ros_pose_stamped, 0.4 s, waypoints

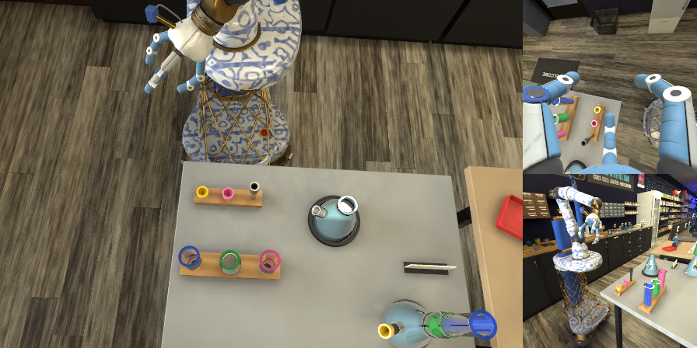R 372 -165 367, 26 -65 -72, -78 30 -56, 86, tips 0 -57 147, 42 24 147, -42 24 147. Camera 876 -32 1082, -35 7 -93, 9 100 5
pose: {position: {x: 0.3722, y: -0.1649, z: 0.3668}, orientation: {x: 0.459, y: -0.805, z: 0.373, w: 0.050}}
gripper: {position: 0.0864}
thumb: {thumb_x: 0.0000, thumb_y: -0.0565, thumb_z: 0.1468}
index: {index_x: 0.0421, index_y: 0.0242, index_z: 0.1468}
middle: {middle_x: -0.0420, middle_y: 0.0243, middle_z: 0.1468}

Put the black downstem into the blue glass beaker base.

pose: {position: {x: 0.4145, y: -0.1102, z: 0.3137}, orientation: {x: 0.281, y: -0.917, z: 0.272, w: -0.073}}
gripper: {position: 0.0591}
thumb: {thumb_x: 0.0000, thumb_y: -0.0417, thumb_z: 0.1468}
index: {index_x: 0.0314, index_y: 0.0178, index_z: 0.1469}
middle: {middle_x: -0.0314, middle_y: 0.0179, middle_z: 0.1469}
